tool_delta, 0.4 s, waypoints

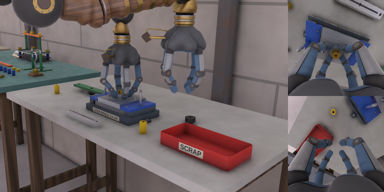R 118 239 985, 0 100 0, 72 0 70, 40, tips 0 -30 179, 29 0 178, 0 30 179, -29 0 178. L -74 315 1169, 0 100 0, -95 0 -32, 34, tips 0 26 178, 27 -1 178, 0 -27 179, -26 0 179. Camera 392, 1 27 96, 100 -2 0

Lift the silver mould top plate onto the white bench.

R500500500t500500500i500500500m500500500r499500500 L499500464500500500485t500475485i463501475m501537475r537501474
